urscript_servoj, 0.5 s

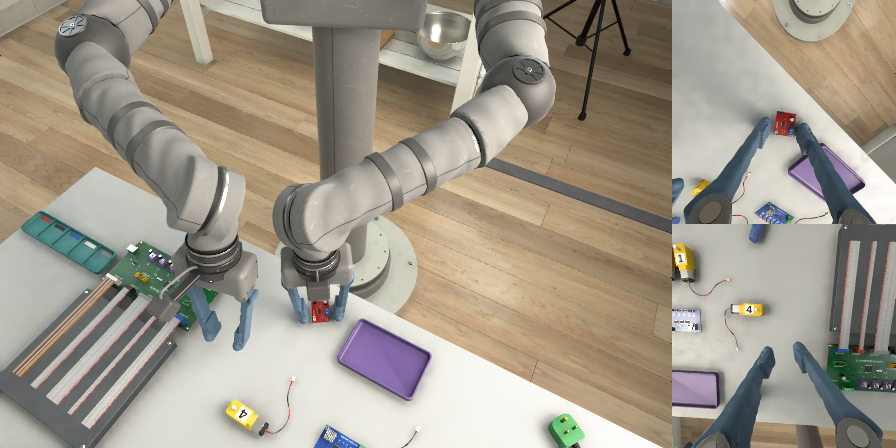R joints 78 19 -83 68 -143 99 31, 680 -111 80, 20 -5 -98, -20 -98 0, 30. L joints 74 10 -88 66 -135 100 -143, 599 16 19, 0 0 -100, -19 98 0, 42. Camera 957 89 724, -61 -8 -79, -11 99 -1
servoj([1.3528, 0.3303, -1.4569, 1.1949, -2.4948, 1.7266, 0.5490]) # right
rq_move(193) # right
servoj([1.2952, 0.1727, -1.5388, 1.1486, -2.3483, 1.7417, -2.5039]) # left
rq_move(169) # left

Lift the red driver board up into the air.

servoj([1.2912, 0.1721, -1.5398, 1.1482, -2.3500, 1.7355, -2.5004]) # left
rq_move(252) # left
